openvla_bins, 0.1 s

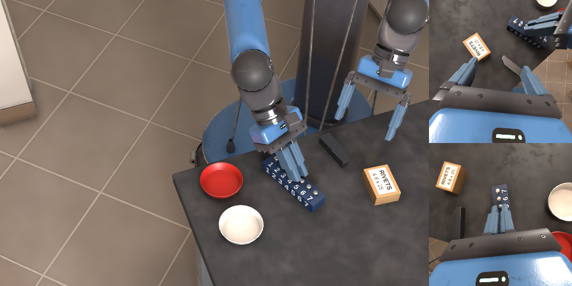R 159 56 1383, 41 85 34, -76 52 -39, 8. L 292 -39 1386, -26 89 37, -86 -39 33, 94. Camera 1171, -1 -62 -79

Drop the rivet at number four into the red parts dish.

128 125 125 128 128 128 0 128 128 128 128 128 128 255
